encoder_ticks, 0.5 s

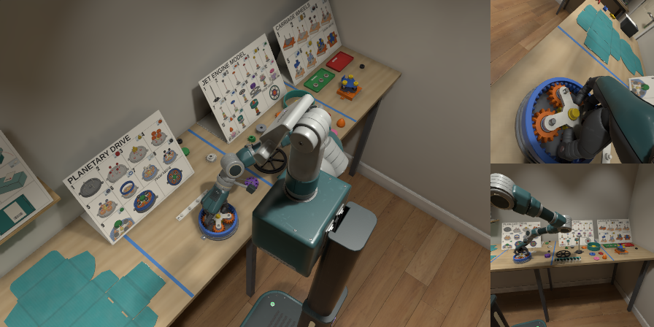R joints 41 53 -77 112 75 -42 -36, 370 -59 32, 0 3 -100, 10 99 3, 27, tips 16 17 107, 17 75 108, 6 44 67, -10 42 58, -22 40 54. Torso joints 828. Base. Camera -150 525 1351, 34 -51 -79, -83 -56 0
2512,2653,1168,3324,2896,1568,1642,27,16,17,107,17,75,108,6,44,67,-10,42,58,-22,40,54,828,0,0,2048

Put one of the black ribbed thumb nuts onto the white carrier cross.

2552,2674,1191,3388,2900,1508,1701,27,16,17,107,16,76,108,6,44,73,-10,41,65,-21,39,59,828,0,0,2048
